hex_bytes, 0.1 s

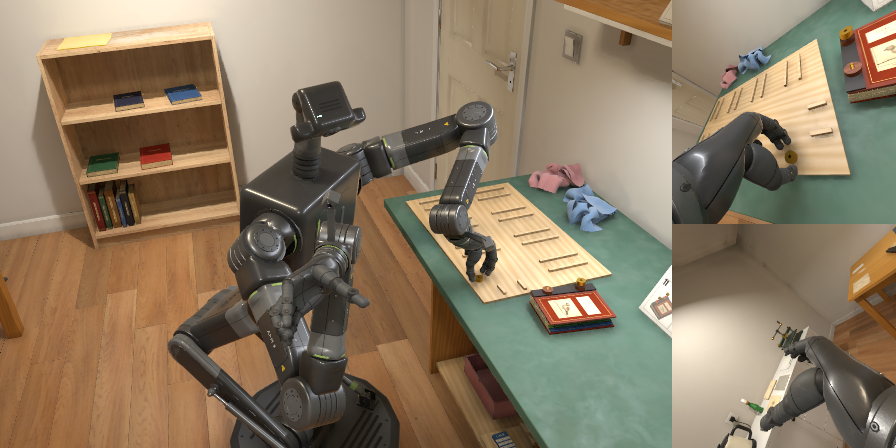R -49 565 694, 38 -4 -92, -92 0 -38, 96, tips 15 -12 123, 21 106 124, 4 106 125, -13 107 122, -28 104 102. L 306 925 1264, 0 100 0, -78 0 -62, 32, tips 15 -23 124, 24 -70 125, 6 -71 125, -10 -40 66, -22 -39 59. Base. Camera 955, -3 51 86, 100 6 0

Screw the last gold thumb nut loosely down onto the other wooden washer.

80080080080080080000080080080080080080080080080080080080080080080080180080E800800800A9B800800800800800800800800800800800800800800800800800800
